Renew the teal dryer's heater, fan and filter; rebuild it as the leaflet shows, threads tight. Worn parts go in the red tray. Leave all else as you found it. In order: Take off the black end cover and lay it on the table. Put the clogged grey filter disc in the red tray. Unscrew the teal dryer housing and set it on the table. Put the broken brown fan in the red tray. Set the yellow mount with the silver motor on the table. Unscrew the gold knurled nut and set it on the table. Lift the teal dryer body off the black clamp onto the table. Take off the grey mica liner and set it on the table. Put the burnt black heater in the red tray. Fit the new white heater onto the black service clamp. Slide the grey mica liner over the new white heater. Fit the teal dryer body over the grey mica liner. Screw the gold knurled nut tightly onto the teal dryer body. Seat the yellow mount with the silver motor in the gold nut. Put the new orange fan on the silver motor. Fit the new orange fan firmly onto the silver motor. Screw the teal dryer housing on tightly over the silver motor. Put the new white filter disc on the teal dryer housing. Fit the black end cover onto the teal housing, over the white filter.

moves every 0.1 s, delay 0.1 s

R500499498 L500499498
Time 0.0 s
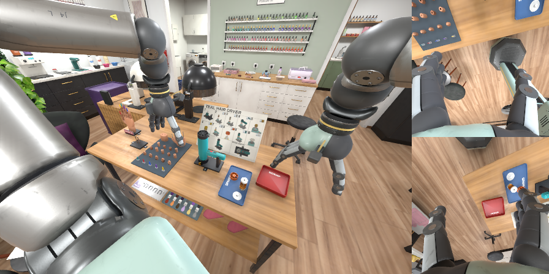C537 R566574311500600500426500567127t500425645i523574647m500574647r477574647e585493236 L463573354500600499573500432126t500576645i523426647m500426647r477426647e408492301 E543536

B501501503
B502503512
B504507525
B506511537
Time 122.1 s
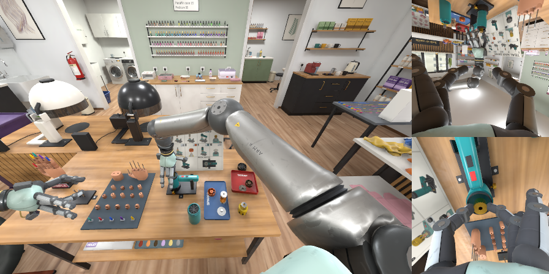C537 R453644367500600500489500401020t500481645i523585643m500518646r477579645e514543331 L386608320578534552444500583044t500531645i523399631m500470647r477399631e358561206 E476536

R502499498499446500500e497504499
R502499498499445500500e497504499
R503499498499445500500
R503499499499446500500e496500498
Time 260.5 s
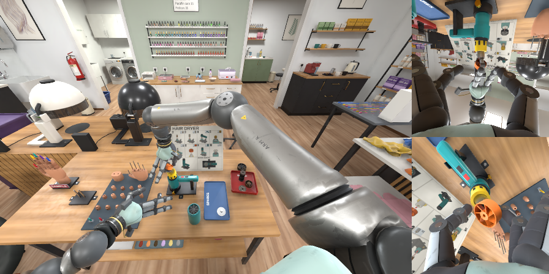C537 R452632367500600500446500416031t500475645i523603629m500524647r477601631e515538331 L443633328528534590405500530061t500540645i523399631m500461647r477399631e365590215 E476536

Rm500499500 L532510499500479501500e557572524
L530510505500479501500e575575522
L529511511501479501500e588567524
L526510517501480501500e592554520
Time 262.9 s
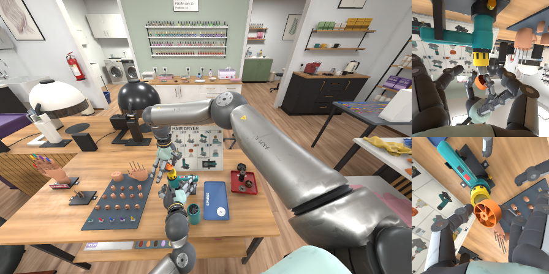C537 R452632367500600500446500416027t500479645i523594636m500523647r477593637e515538331 L461642346473535590404500471061t500540645i523399631m500461647r477399631e430638230 E476536

Ri500472512r500472512
Ri500471510r500472510
Ri500477506r500479505
Ri500484502r500486502
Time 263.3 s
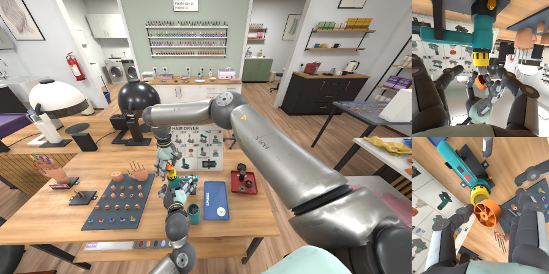C537 R452632367500600500446500416026t500480645i523565650m500523647r477564651e515538331 L461643346473535590404500471061t500540645i523399631m500461647r477399631e430638230 E476536

Ri500488500r500489500
Ri500490499r500491499
Ri500490499r500491499
Ri500490498r500491498
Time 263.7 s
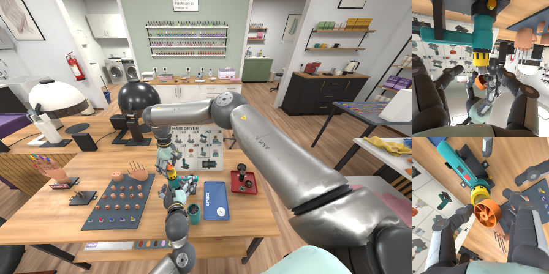C537 R452632367500600500446500416026t500480645i523547652m500523647r477547652e515538331 L461643346473535590404500471061t500540645i523399631m500461647r477399631e430638230 E476536

Ri500490497r500491498
R500499499i500491497r500492497
Ri500492497r500492497
R500499498r500493497
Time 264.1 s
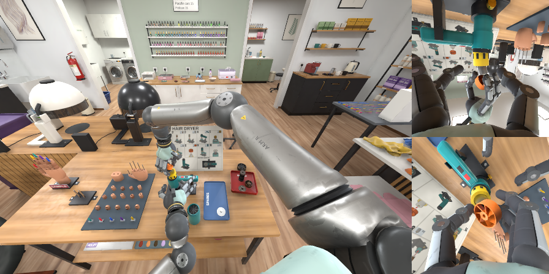C537 R452632367500600500446500416026t500480645i523534649m500523647r477536650e515538331 L461643346473535590404500471061t500540645i523399631m500461647r477399631e430638230 E476536

hold
Ri500499499
hold
Rt500504500i500488500r500488500
hold
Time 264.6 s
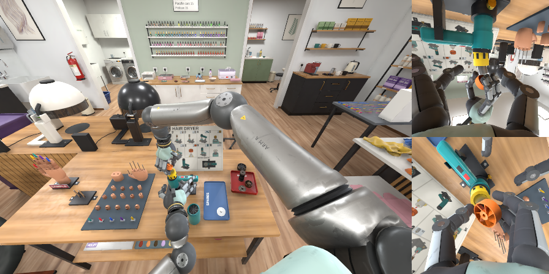C537 R452632367500600500446500416026t500480645i523529647m500523647r477529647e514538331 L461643346473535590404500471061t500540645i523399631m500461647r477399631e430638230 E476536

Rt500503500
hold
hold
hold
hold
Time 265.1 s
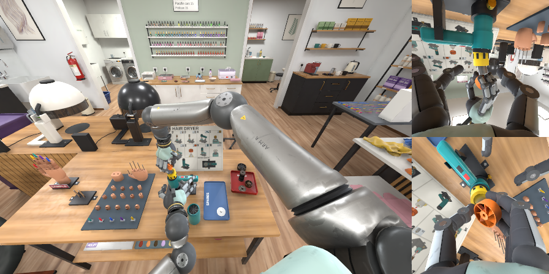C537 R452632367500600500446500416022t500484645i523518647m500523647r477518647e514538331 L461643346473535590404500471061t500540645i523399631m500461647r477399631e430638230 E476536

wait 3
R500498499
R500497499
R500497498
R501497498
R501496498
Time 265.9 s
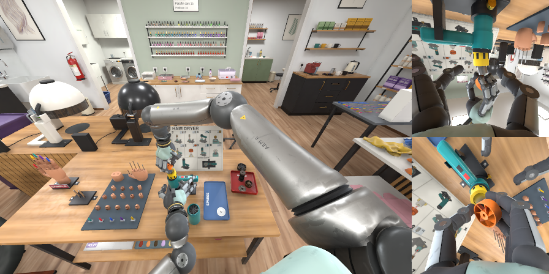C537 R452631366500600500446500416022t500484645i523518647m500523647r477518647e514538331 L461643346473535590404500471061t500540645i523399631m500461647r477399631e430638230 E476536

R500496498
R500497498
R500497499
R501498499
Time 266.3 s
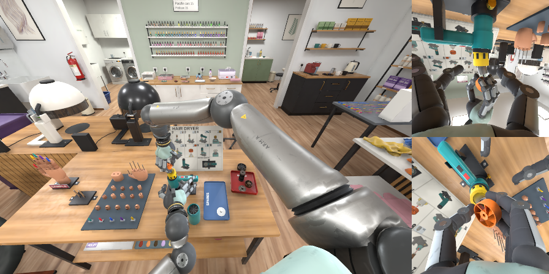C537 R452630366500600500446500416022t500484645i523518647m500523647r477518647e514537331 L461643346473535590404500471061t500540645i523399631m500461647r477399631e430638230 E476536

hold
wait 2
R500497498
R500494498
R500492497
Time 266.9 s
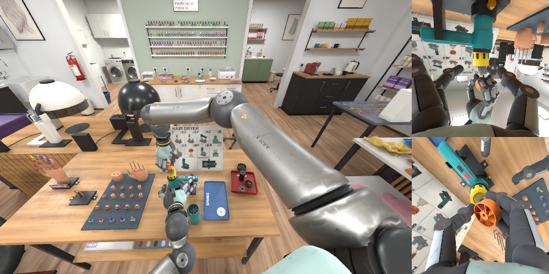C537 R452629366500600500446500416022t500484645i523518647m500523647r477518647e514537331 L461643346473535590404500471061t500540645i523399631m500461647r477399631e430638230 E476536

R500492497
R500492498
R499492498
R500492498
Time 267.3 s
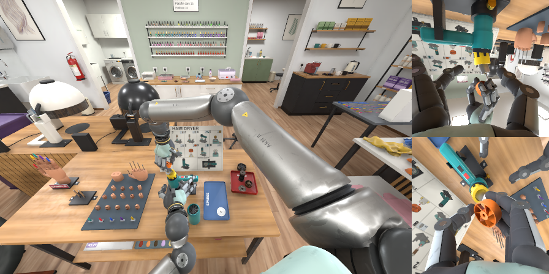C537 R451626366500600500446500416022t500484645i523518647m500523647r477518647e515535331 L461642346473535590404500471061t500540645i523399631m500461647r477399631e430638230 E476536

R503490498500499500500
R508488498500498500500
R513488498500497500500
R518489498500495500500
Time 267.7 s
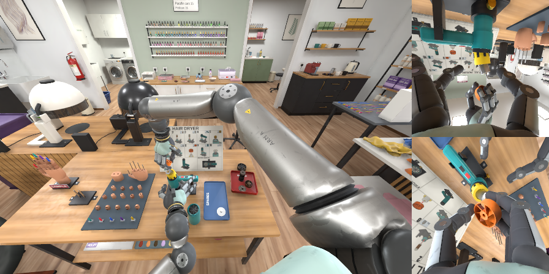C537 R453622365500600500447500415022t500484645i523518647m500523647r477518647e517533331 L461643346473535590404500471061t500540645i523399631m500461647r477399631e431638230 E476536

R523490498500494500500
R526492498500493500500
R526494497500493500500
R526496497500492500500
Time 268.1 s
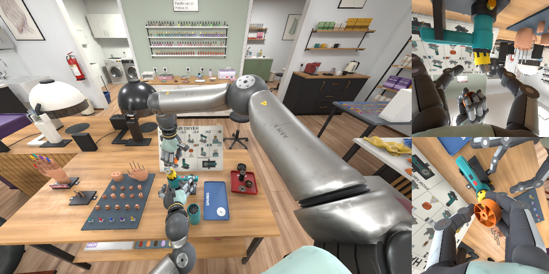C537 R462618365500600500455500411022t500484645i523518647m500523647r477518647e527528333 L461643346473535590404500471061t500540645i523399631m500461647r477399631e430638230 E476536

R527496498500492500500
R527497498499493500500e523493502
R527498497499493500500
R526499497500492500500
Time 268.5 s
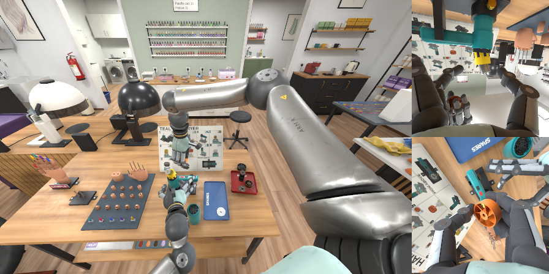C537 R472617365499600500464500407022t500484645i523518647m500523647r477518647e539525335 L461643346473535590404500471061t500540645i523399631m500461647r477399631e430638230 E476536

R527500498500492499500
R526501498500493499500
R526503497500493500500
R526506497500493500500
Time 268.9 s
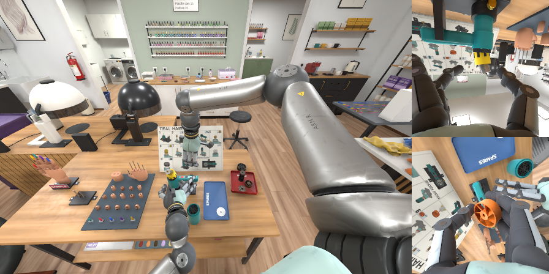C537 R484618364500600500476500403022t500484645i523518647m500523647r477518647e549524335 L461643346473535590404500471061t500540645i523399631m500461647r477399631e430638230 E476536

R525508498500493500500
R522511498500493500500
R520514498500494500500
R519517497500495500500
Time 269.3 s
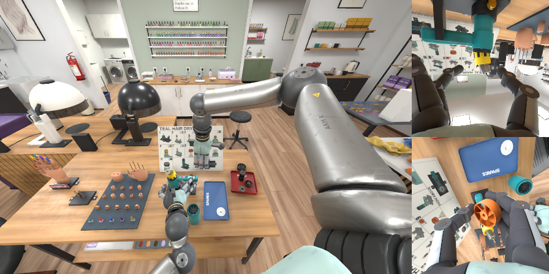C537 R495621364500600500487500401022t500484645i523518647m500523647r477518647e559525335 L461643346473535590404500471061t500540645i523399631m500461647r477399631e430638230 E476536

R517519497500495500500e510507501
R515521497500495499500
R513522498500496499500
R510523498500497500500e507518504
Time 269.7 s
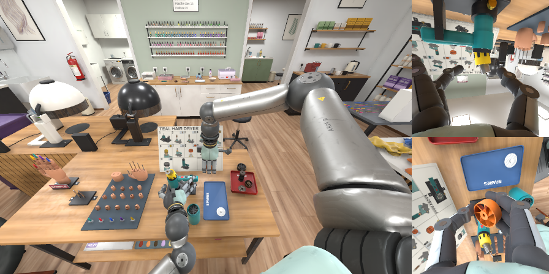C537 R502629364500600500493500400022t500484645i523518647m500523647r477518647e565528336 L461643346473535590404500471061t500540645i523399631m500461647r477399631e430638230 E476536

R509524498500498500500e509521504
R508524498500498500500e505520504
R506525498e500518504
R504525499501499500500e500514503
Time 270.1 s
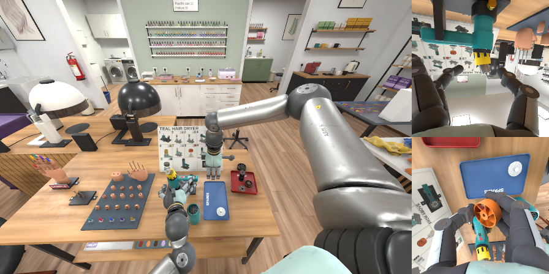C537 R507639364500600499498499400022t500484645i523518647m500523647r477518647e568536337 L461643346473535590404500471061t500540645i523399631m500461647r477399631e430638230 E476536

R503525498501499500500
R503524498500499500500
R503525498500499500500
R501523499
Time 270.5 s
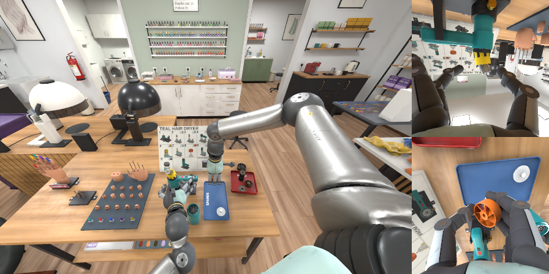C537 R509652364500600500500500400022t500484645i523518647m500523647r477518647e567542339 L461642346473535590404500471061t500540645i523399631m500461647r477399631e430638230 E476536

R500521499e500521502
R500518499 Le500499501
R501515498
R499512499
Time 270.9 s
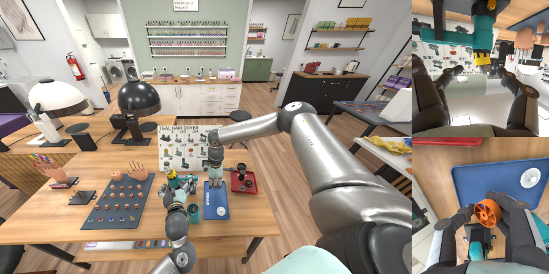C537 R509660364500600500500500400022t500484645i523518647m500523647r477518647e567549339 L461642346473535590404500471061t500540645i523399631m500461647r477399631e430637230 E476536

R499513497
R499512499
R500512499
R500512498
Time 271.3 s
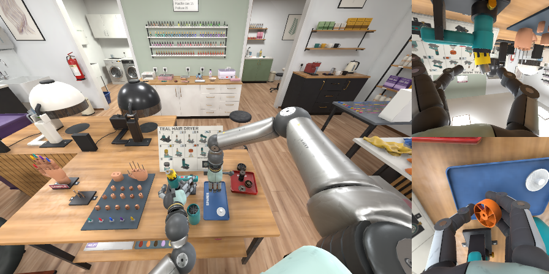C537 R509668364500600500500500400022t500484645i523518647m500523647r477518647e565553340 L461643346473535590404500471061t500540645i523399631m500461647r477399631e430638230 E476536

R500511499
R500510499
R500508499
hold
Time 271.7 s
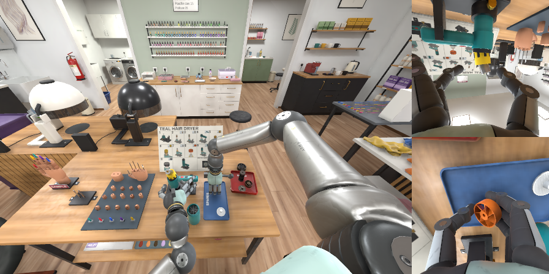C537 R509673364500600500500500400022t500484645i523518647m500523647r477518647e564556340 L461643346473535590404500471061t500540645i523399631m500461647r477399631e430638230 E476536

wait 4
R499499499
hold
hold
hold
Rt500490500
